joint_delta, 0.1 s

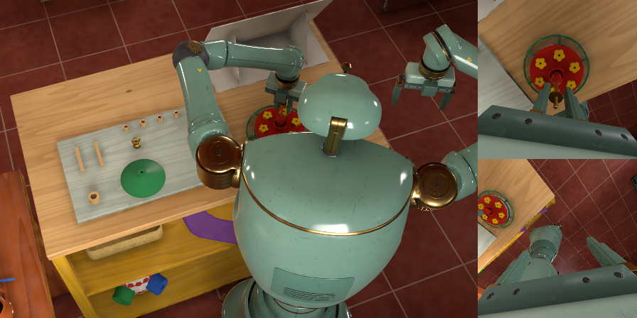R joints 123 57 -82 126 -110 133 -155, 340 -233 1170, 0 -1 -100, 0 -100 1, 110. L joints 103 27 -110 100 116 -85 83, 469 104 922, 0 0 -100, -25 -97 0, 28. Torso joints 325. Camera -683 128 2393, 54 5 -84, 12 -99 2

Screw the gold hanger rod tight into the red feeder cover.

L530488459498512538765500
